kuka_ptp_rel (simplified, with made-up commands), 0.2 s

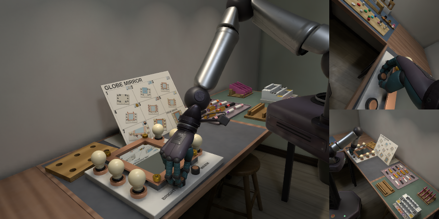R joints -26 62 46 112 -28 6 -50, 150 423 41, 0 0 -100, -59 81 0, 21, tips 13 28 124, 24 64 126, 7 65 126, -10 43 56, -22 42 51. Torso joints 732. Base. Camera -400 588 436, 93 -22 -31, -25 -97 -6

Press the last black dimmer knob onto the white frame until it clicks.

PTP_REL {A1 0.03, A2 -0.13, A3 0.09, A4 0.05, A5 0.05, A6 0.08, A7 0.05}
GRIP(27.6)
SET_thumb({thumb_x 0.1, thumb_y -4.9, thumb_z 0.0})
SET_index({index_x 0.3, index_y 5.0, index_z 0.1})
SET_middle({middle_x 0.0, middle_y 5.6, middle_z 0.1})
